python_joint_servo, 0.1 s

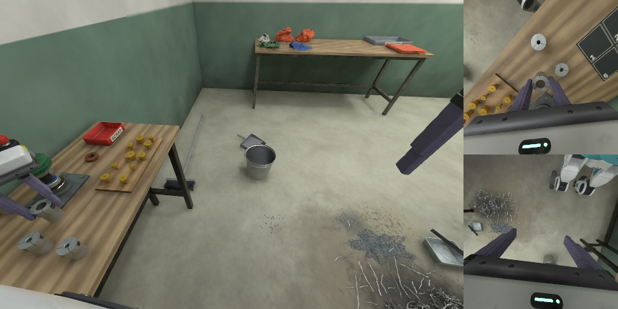R joints 135 58 -110 105 -63 102 -135, 400 -299 326, 0 0 -100, 0 100 0, 128. L joints 88 109 -90 111 90 -88 63, 270 549 124, 0 0 -100, -87 49 0, 43. Torso joints 366. Base. Camera 151 17 538, 70 15 -70, 21 -98 0
right.servo_j([2.350, 1.016, -1.918, 1.829, -1.104, 1.786, -2.348])
right.gripper.move(0.128)
left.servo_j([1.543, 1.898, -1.574, 1.940, 1.568, -1.541, 1.106])
left.gripper.move(0.043)
torso.move(0.366)
base.move(0.000, 0.000, 0.000)

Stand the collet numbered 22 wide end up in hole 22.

right.servo_j([2.350, 1.017, -1.918, 1.829, -1.104, 1.785, -2.348])
left.servo_j([1.543, 2.010, -1.526, 2.021, 1.591, -1.586, 1.075])
left.gripper.move(0.033)
